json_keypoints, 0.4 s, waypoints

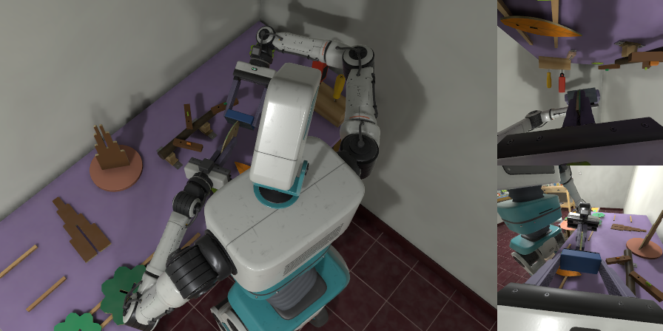R 425 -170 175, -47 74 -48, 88 44 -18, 89. L 385 -103 157, 42 -89 -14, 88 44 -18, 3. Base. Camera -269 353 1422, 38 -31 -87, -60 -80 2
{"right": {"points": [481.4, -259.3, 231.7, 377.2, -194.0, 184.5, 473.0, -146.1, 164.9]}, "left": {"points": [334.0, 3.9, 174.5, 394.9, -98.4, 155.5, 374.8, -108.6, 159.5]}, "base": [0.0, 0.0, 0.000]}

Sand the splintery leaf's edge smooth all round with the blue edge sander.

{"right": {"points": [480.0, -251.2, 243.4, 380.0, -184.4, 194.7, 466.9, -140.7, 176.7]}, "left": {"points": [334.8, 1.7, 175.6, 394.8, -101.3, 158.2, 376.9, -110.3, 161.8]}}
